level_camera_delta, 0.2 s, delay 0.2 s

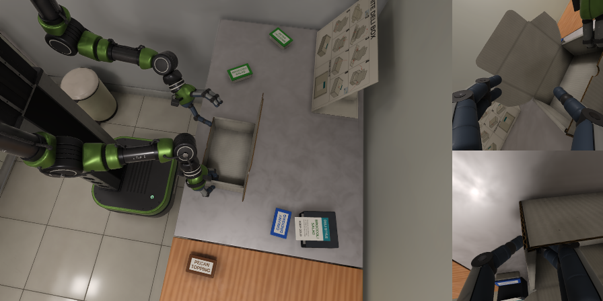R -69 1040 241, 39 92 2, 17 -9 98, 4, tips 0 -12 143, 12 9 145, -12 9 145. L -66 902 464, 82 10 -56, -34 87 -35, 84, tips 0 51 145, 12 -50 147, -12 -50 147. Base. Camera 1084, -2 94 34, 100 2 0

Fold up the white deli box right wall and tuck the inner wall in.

R500500500500500500496t500512495i500490496m500482491 L515509556483468520499t500500500i500500500m500501499 B500500500
